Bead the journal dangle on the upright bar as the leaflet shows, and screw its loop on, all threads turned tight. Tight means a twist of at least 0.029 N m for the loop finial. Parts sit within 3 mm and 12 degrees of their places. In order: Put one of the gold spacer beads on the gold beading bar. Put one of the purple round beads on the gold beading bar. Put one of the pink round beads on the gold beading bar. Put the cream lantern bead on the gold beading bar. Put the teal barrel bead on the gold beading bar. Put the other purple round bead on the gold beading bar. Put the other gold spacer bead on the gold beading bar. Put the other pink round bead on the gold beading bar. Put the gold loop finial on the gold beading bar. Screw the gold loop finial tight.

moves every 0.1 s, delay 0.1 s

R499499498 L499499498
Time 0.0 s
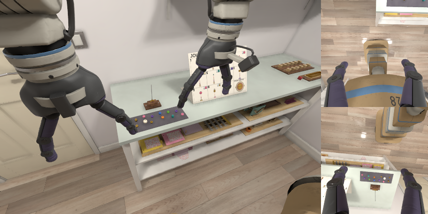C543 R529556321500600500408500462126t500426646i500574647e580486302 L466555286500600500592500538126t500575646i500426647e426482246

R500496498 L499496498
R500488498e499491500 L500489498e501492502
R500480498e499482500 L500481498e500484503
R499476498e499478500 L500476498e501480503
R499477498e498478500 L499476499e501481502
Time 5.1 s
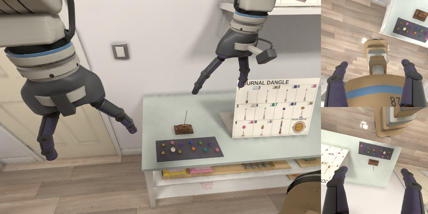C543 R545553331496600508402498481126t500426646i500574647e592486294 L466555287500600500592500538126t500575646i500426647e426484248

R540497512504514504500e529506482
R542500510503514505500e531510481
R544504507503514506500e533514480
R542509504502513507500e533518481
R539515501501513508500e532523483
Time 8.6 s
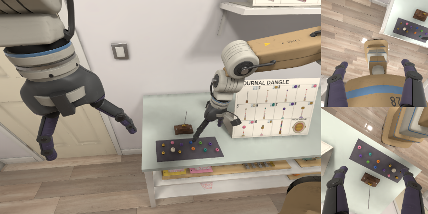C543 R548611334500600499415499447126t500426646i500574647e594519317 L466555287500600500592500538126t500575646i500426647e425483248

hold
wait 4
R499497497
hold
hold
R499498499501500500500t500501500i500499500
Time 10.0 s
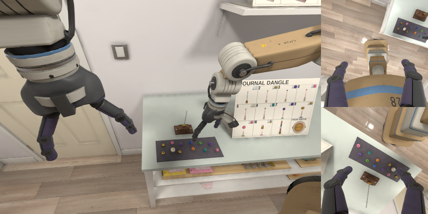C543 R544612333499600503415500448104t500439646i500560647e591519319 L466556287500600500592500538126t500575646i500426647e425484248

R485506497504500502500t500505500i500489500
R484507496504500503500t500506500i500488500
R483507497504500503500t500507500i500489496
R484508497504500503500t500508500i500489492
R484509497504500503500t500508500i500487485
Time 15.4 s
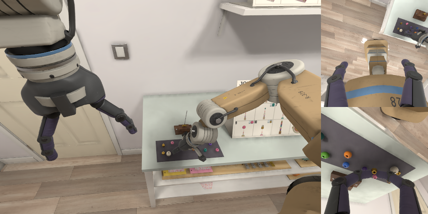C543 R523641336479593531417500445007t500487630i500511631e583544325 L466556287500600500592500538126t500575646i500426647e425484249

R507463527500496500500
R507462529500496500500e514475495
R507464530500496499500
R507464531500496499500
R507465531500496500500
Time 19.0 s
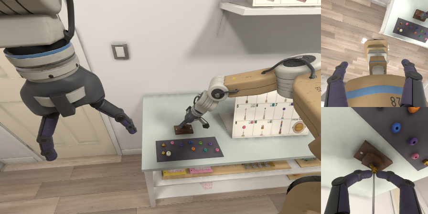C543 R531639367475593528425499433009t500486630i500512631e587543323 L466555287500600500592500538126t500575646i500426647e425484248

Rt500494500i500507500
Rt500497500
hold
hold
R502498496t500499500i500501500
R505497492501500499500
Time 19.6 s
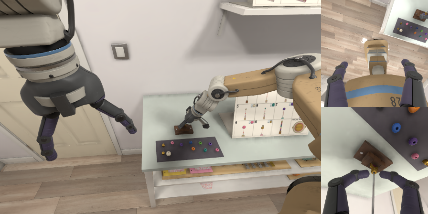C543 R531639367475593528425499433021t500481630i500518631e588543323 L466555287500600500592500538126t500575646i500426647e425484248

R507496485
R505497478
R497500469500501500500
R488503462500502500500
R483505462
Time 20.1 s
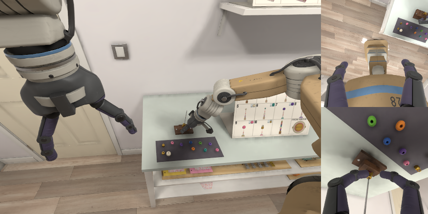C543 R531639356476593529425501434022t500480630i500519631e591543322 L466555287500600500592500538126t500575646i500426647e425484248

R483507467500501500500
R488509476
R492509484499501500500e489505504
R496507492
R498504496
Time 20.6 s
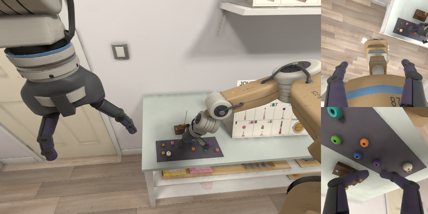C543 R525644343476593529423500436022t500480630i500519631e586547324 L466555287500600500592500538126t500575646i500426647e425484248

hold
hold
hold
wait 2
R500503499
R500508500501500500500
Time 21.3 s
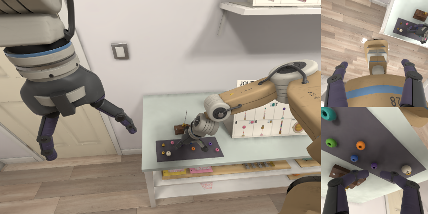C543 R525645343476593529423500436022t500480630i500519631e586547324 L466555287500600500592500538126t500575646i500426647e425484248

R500510499
R500509499t500506500i500495500
R500506499
R499503499i500495500
Rt500503500i500495500
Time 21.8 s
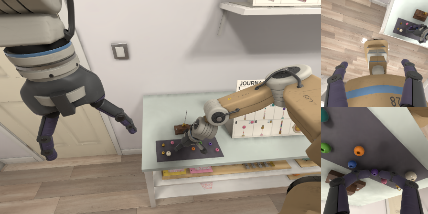C543 R525650343476593529423500436014t500485630i500515631e586551323 L466555287500600500592500538126t500575646i500426647e425484248

Rt500498500i500499500
Rt500500499i500496498
Rt500501498i500496497
Rt500503498i500495497
Rt500503499
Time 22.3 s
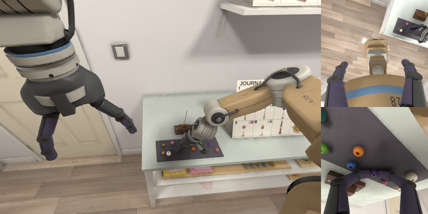C543 R525651343476593529423500436012t500485629i500513630e586551323 L466555287500600500592500538126t500575646i500426647e425484248

Ri500496499
R499495498
R499490498499500500500
R500484500t500503499i500495498
R500478502
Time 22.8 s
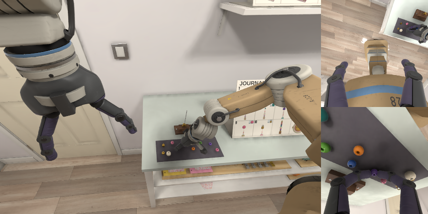C543 R525648343476593528423500436011t500485629i500513630e586549323 L466555287500600500592500538126t500575646i500426647e425484248

R502470505
R502462510e506477499
R503456516500499500500e506471497
R504453520
R505453523500499499500
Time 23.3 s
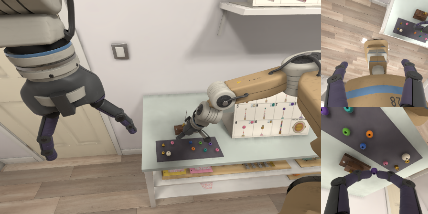C543 R526630349475593528424500435009t500486629i500512630e591536322 L466555287500600500592500538126t500575646i500426647e425484248

R506455526500499499500
R506463528500499500500
R506472527
R505483522
R503493516t500502500i500498500
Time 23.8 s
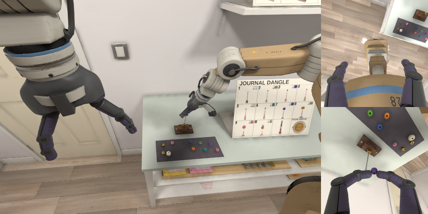C543 R530611363475593528425499434009t500486629i500512630e593528320 L466555287500600500592500538126t500575646i500426647e425484248

R501497510
R501498505i500498499
R500499501501499500500t500502499i500497498
hold
hold
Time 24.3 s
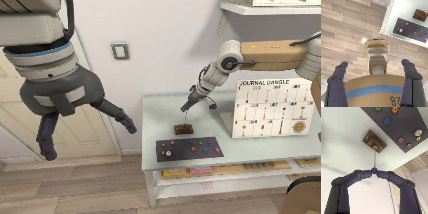C543 R531610367475593528425500433009t500486630i500512631e592528320 L466555287500600500592500538126t500575646i500426647e425484248

hold
hold
R499498498500500499500
R499499498
R499500498
R499501498
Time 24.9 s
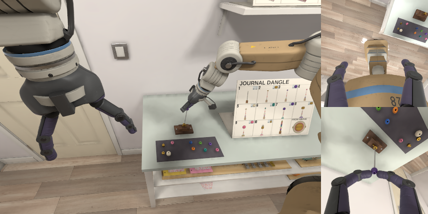C543 R531611367475593528425500433009t500486630i500512631e592528321 L466555287500600500592500538126t500575646i500426647e425484248

R499502498
R500503498
R500506499
R500511499
R500517498
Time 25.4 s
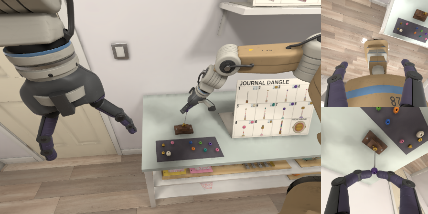C543 R531615367476593528425500433009t500486630i500512631e591530321 L466555287500600500592500538126t500575646i500426647e425484248

R500523498
R500530498e494514504
R500534498e491516505
R500532499
R500525499
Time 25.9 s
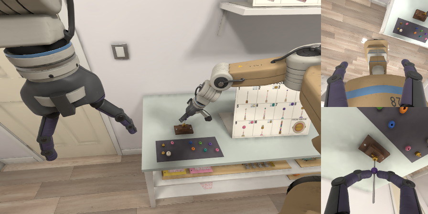C543 R531631367476593528425500433009t500486630i500512630e589538323 L466555287500600500592500538126t500575646i500426647e425484248

R500516498i500496499
R500509498i500497499
R499504498t500501500i500499500
Rt500499500i500501500
Rt500496500i500504500
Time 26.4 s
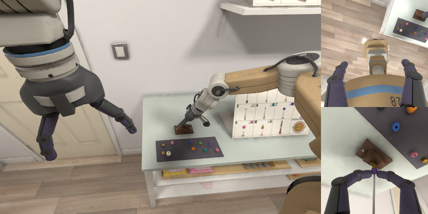C543 R531637367476593528425500433009t500486630i500512631e588541323 L466555287500600500592500538126t500575646i500426647e425484248

Rt500494501i500506500
Rt500494500i500507500
Rt500497500
Ri500502500
hold
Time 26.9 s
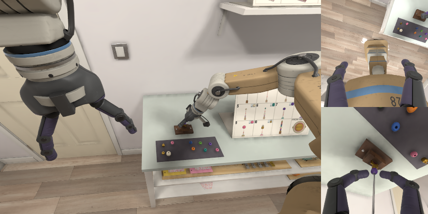C543 R531637367475593528425500433023t500480630i500519631e588541323 L466555287500600500592500538126t500575646i500426647e425484248

R500498498
R502498496
R505497493
R507496488
R507497483500501500500
R496499476
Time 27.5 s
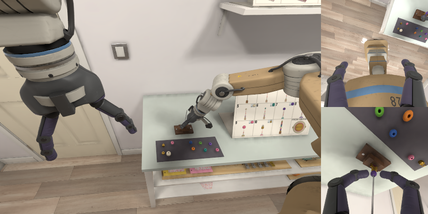C543 R533636362476593528425500434022t500480630i500519631e592541321 L466555287500600500592500538126t500575646i500426647e425484248

R482502472500501500500
R470506470500501500500
R466509473500501500500e471505511
R468510477500501500500
R473510481500501500500
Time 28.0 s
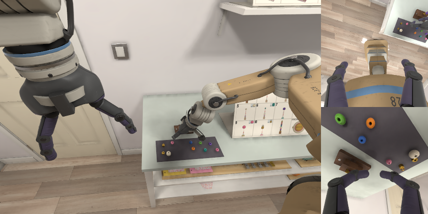C543 R519640349476593529424500435022t500480630i500519631e582544325 L466555287500600500592500538126t500575646i500426647e425484248

R481509486
R489508492500501500500
R495506495
R498503498
hold
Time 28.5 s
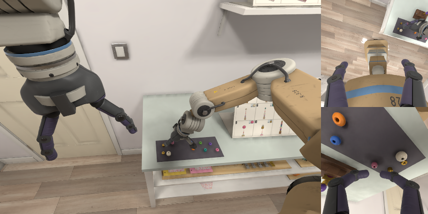C543 R514645346476593529423500436022t500480630i500519631e575548327 L466555287500600500592500538126t500575646i500426647e426484248

hold
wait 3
R499504498
R500509498
R500510498
R499509499t500506500i500495500
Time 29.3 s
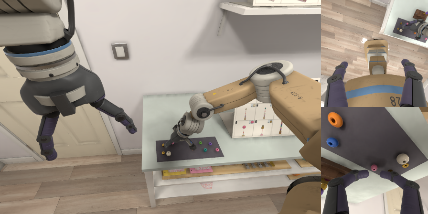C543 R514648346476593529423500436022t500480630i500519631e575550326 L466555287500600500592500538126t500575646i500426647e426484248

R499507499
Ri500495500
R500500498t500503500i500495500
Rt500498499i500499499
Rt500500499i500496498
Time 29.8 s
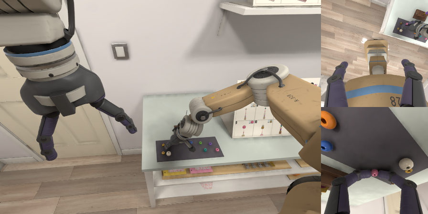C543 R513650346476593529423500436012t500486630i500514631e574551326 L466555287500600500592500538126t500575646i500426647e426484248

Rt500501498i500495497
Rt500503499
hold
Rt500503499
R499495499500499501500i500496499
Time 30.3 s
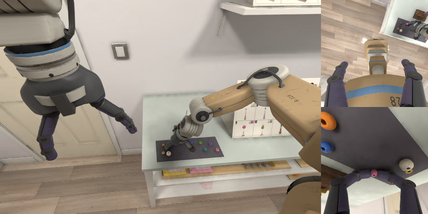C543 R514651345476593529423500436011t500485629i500513630e574552326 L466555287500600500592500538126t500575646i500426647e426484248

R499491499
R500486499t500503499
R501480499
R502472502
R503466504500499500500e506477500
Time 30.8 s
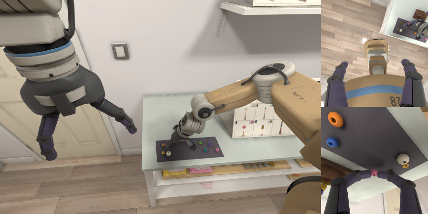C543 R514644346475593529424499436011t500486630i500513631e578547326 L466555287500600500592500538126t500575646i500426647e425484248

R506461507
R509457510500499499500
R511457514
R513458517
R516462520500499500500
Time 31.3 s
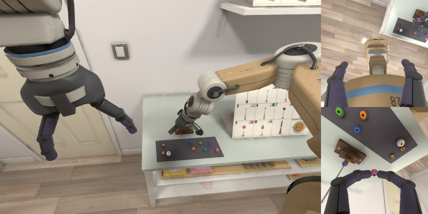C543 R519623352475593529424500435011t500486630i500513631e585533324 L466555287500600500592500538126t500575646i500426647e425484248

R518466523
R518476524
R518484523500499499500e507493496
R514492518e503495498
R509498512
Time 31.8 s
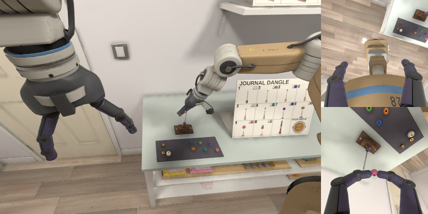C543 R528610364474593528426500433011t500486630i500513631e592528321 L466555287500600500592500538126t500575646i500426647e425484248

R505499507
R503499503t500503499i500495498
R501499500
hold
hold
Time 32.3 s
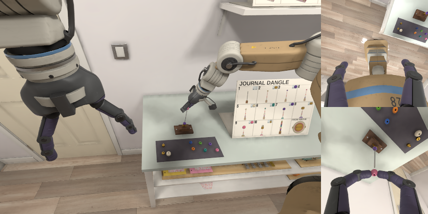C543 R531611367475593528426500433010t500486630i500513631e592529320 L466556287500600500592500538126t500575646i500426647e425484248

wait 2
R499499498
R499500498
R499501498
R499502498
R499503499
R500504499
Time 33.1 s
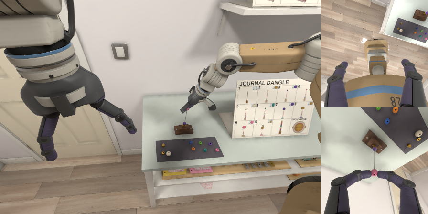C543 R530612367475593528426500433010t500486630i500513631e592529321 L466556287500600500592500538126t500575646i500426647e425484248

R500505498
R500508498
R499514498
R499521499
R499527499
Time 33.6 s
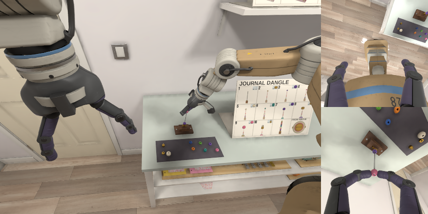C543 R530618367475593528426500433010t500486630i500513631e591533322 L466556287500600500592500538126t500575646i500426647e425484248

R500530499
R500527499
R500521498
R500514498
R500508498i500496498
